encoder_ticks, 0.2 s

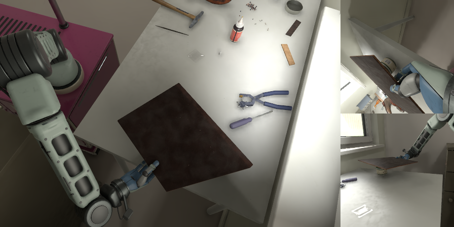R joints 47 41 1 92 66 88 39, 836 -380 99, 44 84 33, 23 25 -94, 0, tips 13 33 104, 19 45 104, 2 45 105, -10 44 102, -23 49 91. Camera 914 -557 846, -11 43 -90, 95 31 3
2588,2518,2060,3097,2798,3053,2493,0,13,33,104,19,45,104,2,45,105,-10,44,102,-23,49,91

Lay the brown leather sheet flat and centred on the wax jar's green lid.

2575,2531,2062,3090,2836,3005,2506,0,16,67,83,16,28,96,4,31,98,-10,42,101,-23,49,91
